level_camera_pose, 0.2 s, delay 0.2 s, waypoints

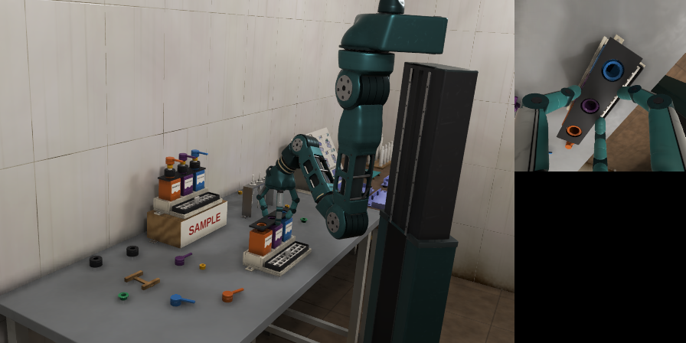R 97 569 1504, 0 100 0, 86 0 -51, 62, tips 0 -42 152, 33 19 152, -33 19 152. Base. Camera 702, 2 28 96, 100 -6 0
R524642626500600500586500449062t500500500i500500500m500500500 B500500500

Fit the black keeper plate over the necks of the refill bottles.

R524645626500600500586500449047t500505499i498495499m501496500
